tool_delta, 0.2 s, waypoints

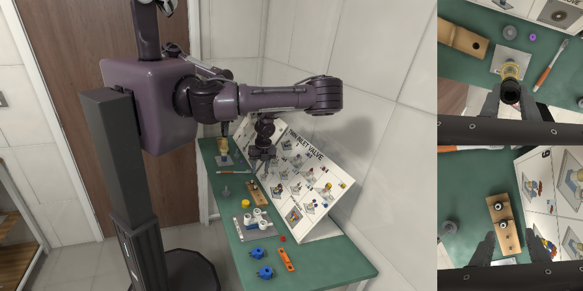R 186 581 810, 0 100 0, 100 0 8, 45. L 32 514 1068, 0 100 0, 41 0 -91, 26. Base. Camera 701, 0 49 87, 100 0 0

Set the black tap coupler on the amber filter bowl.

R500500500500500500500 L499500510500500500474 B500500500
